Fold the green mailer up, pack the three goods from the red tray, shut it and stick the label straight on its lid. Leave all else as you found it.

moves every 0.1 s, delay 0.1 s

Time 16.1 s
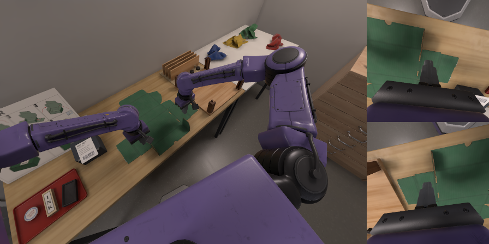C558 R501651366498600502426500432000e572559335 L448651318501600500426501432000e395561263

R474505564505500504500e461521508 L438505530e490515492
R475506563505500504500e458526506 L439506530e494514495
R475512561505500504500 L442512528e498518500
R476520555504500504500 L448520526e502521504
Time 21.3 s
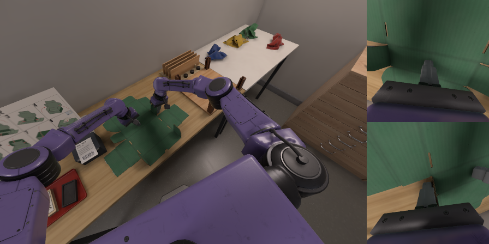C558 R458670378472596493429474434000e534584334 L433671355519597517429525435000e406586269

R505467505508500492500e506472505 L495468495493500509500
R510463509509500490500e506469504 L491463492491500510500
R515465514509500491500e507474504 L486467487492500509500
R522470518507500491500 L483473483493499507500
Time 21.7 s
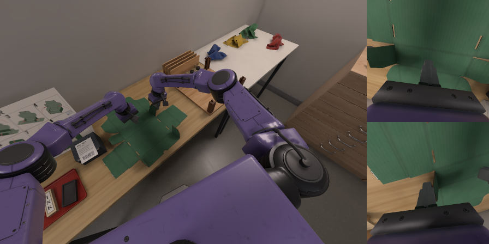C558 R459661379479598500428485433000e535576335 L431662353511599510427515433000e406579271

R534476521505500492500 L478477474493499506500
R547482521503500492500 L476479465493500506500e475478482
R560492517501500493500 L478486454495500505500e466480473
R566501510498500494500 L484496446e462485466
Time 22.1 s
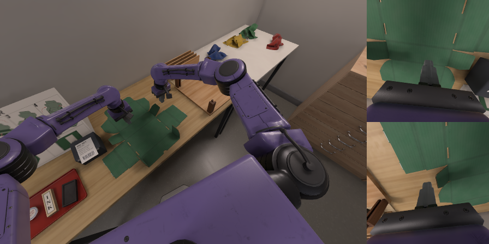C558 R470652386489599508427497432000e541569337 L425653346503600502427504432000e401571268

R569508505495500494500 L488505442e463489463
R568511505494500495500 L490508441e466491461
R566517507495500495500 L491510441e470493461
R560524510496500496500 L491511442e472496459
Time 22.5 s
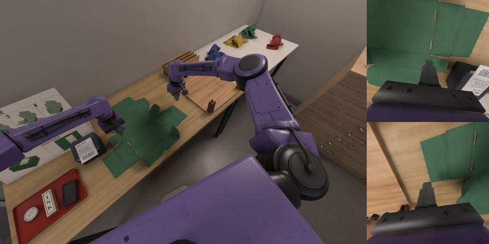C558 R493653390496600504427500432000e555567338 L420653327500600501427500432000e388566256

R547528512497500497500 L489517445e476501461
R532529513 L486523452e481507466
R517521509 L485527463e487511475
L486526475e491512482
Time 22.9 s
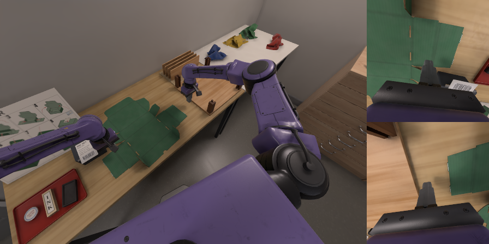C558 R511662393500600500427500432000e562571338 L416658308500600501427500432000e379566242

R501502502 L491517487
L495509494
hold
hold
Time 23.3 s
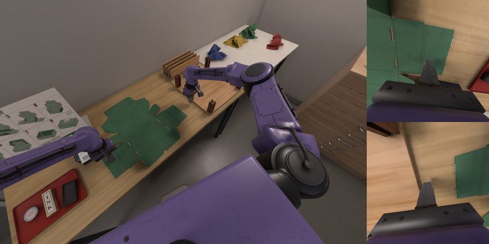C558 R513665395500600500427500432000e562573338 L412665302500600500427500432000e377569237

hold
R491497495500499500500 L499500503
R482493488 L498500506500499500500
R468489480500498500500 L497501509500498500500
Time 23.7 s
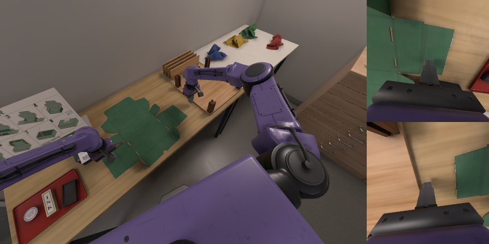C558 R512665394500600500427500432000e562573337 L412665302500600500427500432000e377569237

R459486474500497500500e488490501 L496501511500497500500
R451484469500497500500e482489501 L494501513500497500500
R448483468500497500500e477490501 L493501515500497500500
R446485469500497500500e471490500 L493501515500497500500
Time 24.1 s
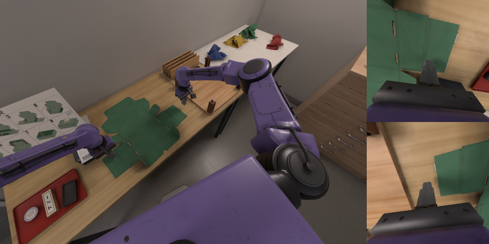C558 R499661386500600500429500430000e558570338 L411665305500600500429500430000e378569240

R445489470500497500500e467495499 L493501514500497500500
R443493473501498501500e465498497 L493501512
R441498475501499502500 L493502510
R440501477502500503500 L492502509
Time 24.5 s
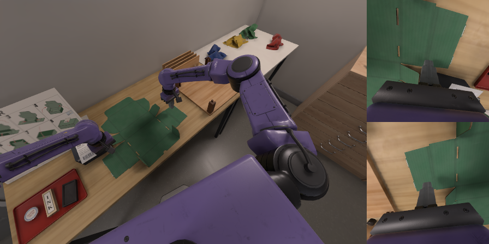C558 R480656376500600501431500428000e547567338 L408666310500600500431500428000e379570243

R440502478 L492501509
R440503478502500502500e454511487 L492502509
R440505479502500502500e452515484 L492502508
R443511480502500503500e453519480 L492502508
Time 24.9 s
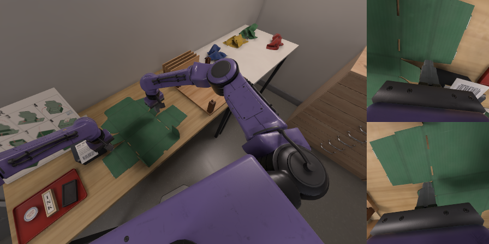C558 R459657368498600502431500428000e531569334 L406666314500600500431500427000e380571245

R450519482e455525477 L492502508
R466527488502500502500e467527480 L492502508
R484533494 L492502508
R496533500 L493501508
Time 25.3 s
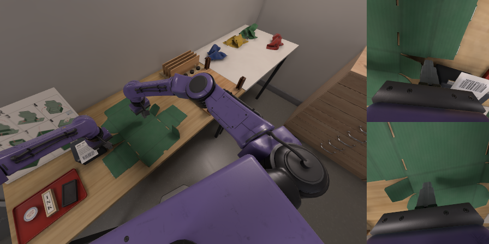C558 R442662362496600504431500428000e515577327 L403667316500600500431500428000e381572246

R501529501 L495501507
R501518501 L500502507
L504501508
R500504500 L507496509
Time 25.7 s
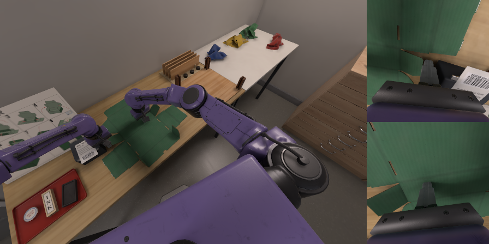C558 R441672361495600505431500428000e512584323 L401667319500600500431500427000e382573248

L508490510
L511485513
L514484515e505495508
L517486518e507497511
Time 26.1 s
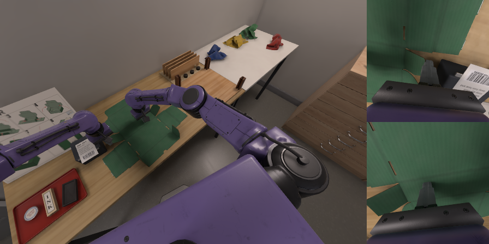C558 R441672362495600506431501428000e512584324 L403664322500600500431499427000e383571251

L518489519e510499513
R500504500 L518493520
R500504500 L517494519
L516497518
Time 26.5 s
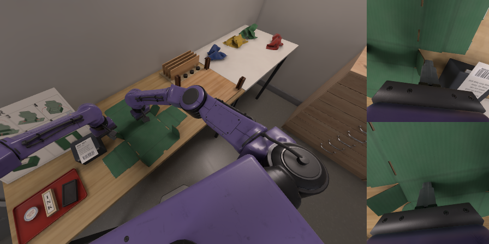C558 R440672362495600505431500428000e512584324 L408660328500600500431500427000e386571255

R500504500 L516499517
L515503517502500498500
L514507516505500496500
L512511515507500494500
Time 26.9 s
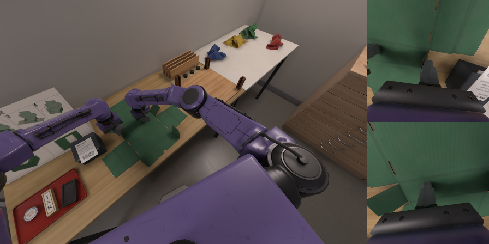C558 R440672362495600505431500428000e512584324 L414659334500600500431500428000e391571260

L511514513508500492500e497517496
L511516512509500491500
L509518510510500491500
L508521509509500492500
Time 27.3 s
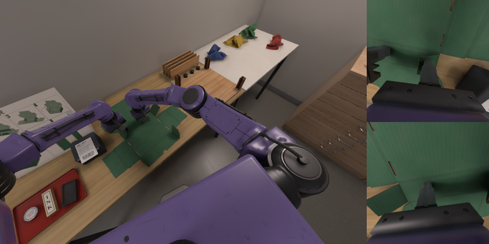C558 R440671362495600505431500428000e512584324 L418663338509599509432512428000e391575260

L506522507508500493500
L504517505505500495500
L501507502502500498500
L500492500498500502500
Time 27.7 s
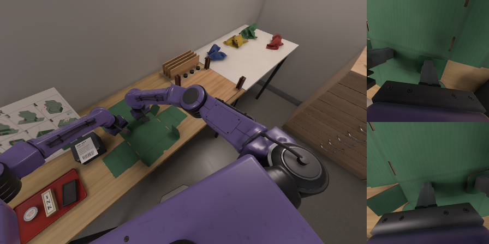C558 R440671362495600505431500428000e512584324 L421670341517597518433525430000e390581258

L498480499494500505500
L495468496492500508500e503479507
R500502500 L492464493490500509500
R501494501499500499500 L495470495491500508500
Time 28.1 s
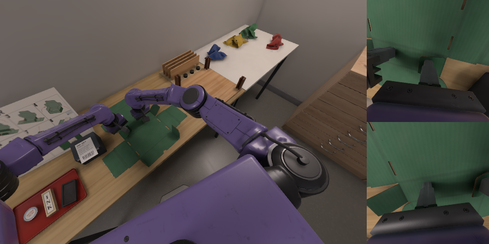C558 R440671362495600505431500428000e512584324 L420665340513598514432519429000e391577260

R502483502498500498500 L500479500492500507500
R506468507496500497500 L504488505493500506500
R512459512496500496500 L507491507493500506500
R522462523 L507500507495500505500
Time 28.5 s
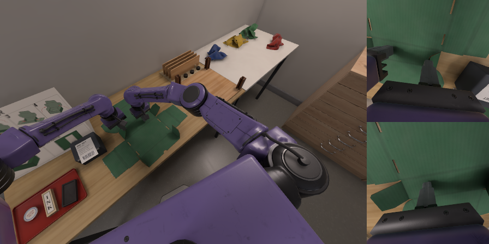C558 R441667362497600503431500428000e513581324 L420656339504600504431506428000e394571262

R531471532500500500500e527483518 L508509507
R537480539501500502500e533489520 L507519507
R539485541502500503500 L507524507
R539489541502500503500 L505525505
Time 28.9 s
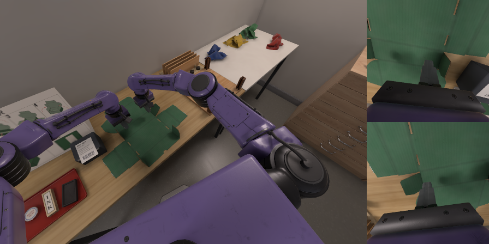C558 R450656372498600502431500427000e520575330 L422658342500600500431500427000e400573268

R536494537503500502500 L502524502e507517504
R526506526 L500520501
R514516515 L500516500
R505517505 L500510500
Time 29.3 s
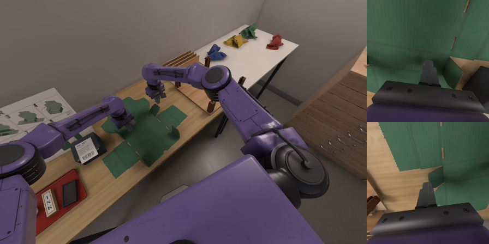C558 R462653385495600505431500427000e529573334 L423667343500600499431499427000e403578269

R501510502500500500500
hold
hold
hold
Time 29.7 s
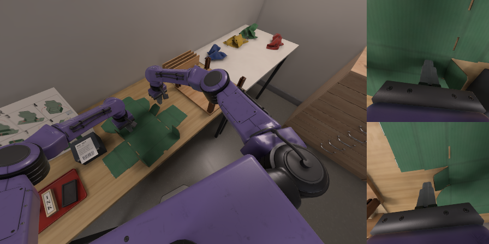C558 R464658386495600505431500427000e528576333 L424669343500600500431500428000e404579270

R500506500 L500503501
R500511500 L500507501
R501515500 L500510501
R500515500 L500510500
